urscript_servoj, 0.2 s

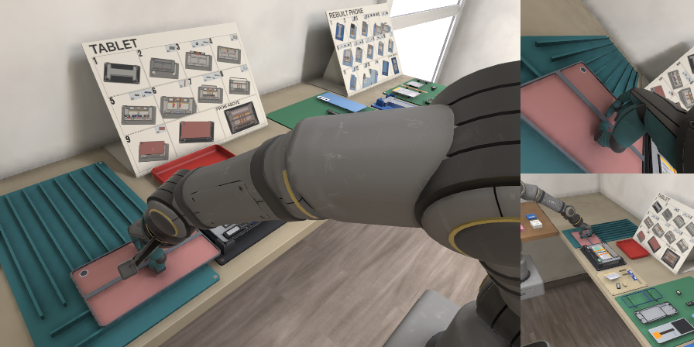R joints -71 36 -49 107 20 17 18, 507 216 861, 0 0 -100, 100 0 0, 4, tips 15 27 89, 15 51 90, 6 37 55. Torso joints 491. Base. Camera 127 355 1303, 58 -58 -57, -69 -72 4
servoj([-1.2462, 0.6243, -0.8614, 1.8591, 0.3552, 0.2974, 0.3100])
rq_move(241)
set_thumb([0.015, 0.027, 0.089])
set_index([0.015, 0.051, 0.090])
set_middle([0.006, 0.037, 0.055])
set_torso([0.491])
set_base([0.000, 0.000, 0.0000])

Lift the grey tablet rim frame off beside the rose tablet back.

servoj([-1.2688, 0.6038, -0.8915, 1.8518, 0.3381, 0.3287, 0.3169])
rq_move(223)
set_thumb([0.015, 0.024, 0.090])
set_index([0.015, 0.056, 0.091])
set_middle([0.005, 0.037, 0.059])
